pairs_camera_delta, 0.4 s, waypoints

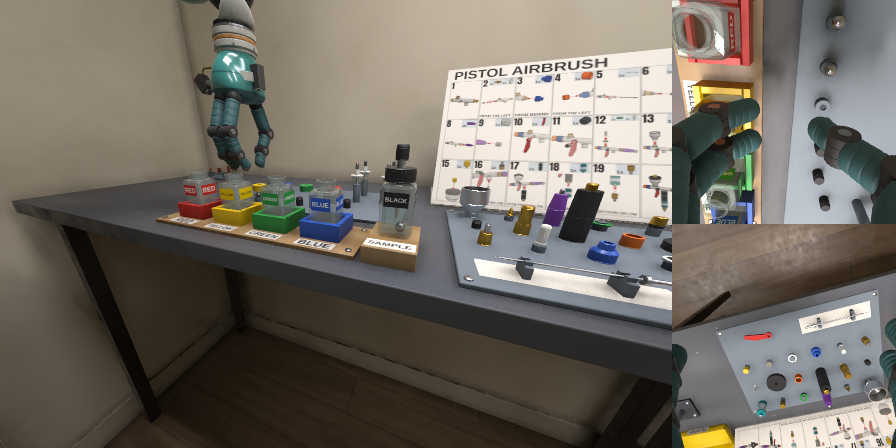R 245 -149 4, 0 94 35, -83 -20 53, 126, tips 0 -75 146, 12 74 147, -12 74 147. L -148 -111 383, 0 94 33, 37 -31 88, 31, tips 0 25 146, 12 -24 147, -12 -23 147. Base. Head 34 20. Camera 121, 0 -94 -35

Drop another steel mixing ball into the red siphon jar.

R: position x=+0 y=+0 z=+0 | L: position x=-2 y=+22 z=+57 rotation rx=+0.2 ry=+0.1 rz=+0.5 grip=+1 thumb thumb_x=+0 thumb_y=+1 thumb_z=+0 index index_x=+0 index_y=-1 index_z=+0 middle middle_x=+0 middle_y=-1 middle_z=+0 | base forward=+0 left=+0 turn_left=+0.0
